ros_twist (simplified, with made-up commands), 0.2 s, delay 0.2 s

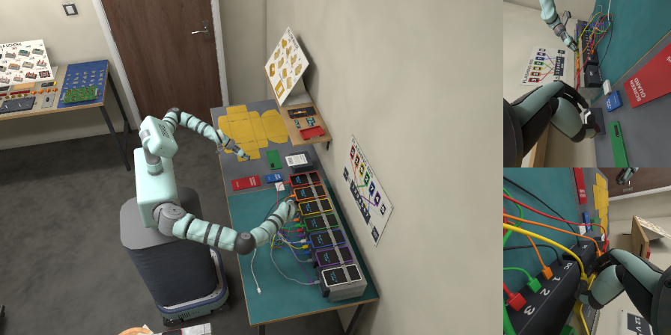R 637 -148 129, 58 -4 -81, 5 100 -2, 3, tips 16 28 90, 16 48 91, 6 38 52. L 484 260 145, 58 12 -81, -43 89 -17, 7, tips 15 -25 90, 15 -54 91, 6 -37 62. Base. Camera 196 -1119 1635, 15 65 -75, 97 -26 -3

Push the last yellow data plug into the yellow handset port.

right_twist: {linear: {x: 0.002, y: 0.000, z: 0.001}, angular: {x: 0.00, y: 0.00, z: 0.00}}
right_gripper: {position: 0.000}
right_thumb: {thumb_x: 0.003, thumb_y: 0.016, thumb_z: -0.011}
right_index: {index_x: 0.004, index_y: -0.015, index_z: -0.016}
right_middle: {middle_x: 0.000, middle_y: 0.000, middle_z: 0.000}
left_twist: {linear: {x: 0.000, y: 0.000, z: 0.000}, angular: {x: 0.00, y: 0.00, z: 0.00}}
left_gripper: {position: 0.008}
left_thumb: {thumb_x: 0.000, thumb_y: 0.000, thumb_z: 0.000}
left_index: {index_x: 0.000, index_y: 0.000, index_z: 0.000}
left_middle: {middle_x: 0.000, middle_y: 0.000, middle_z: 0.000}
cmd_vel: {linear: {x: 0.000, y: 0.000}, angular: {z: 0.00}}
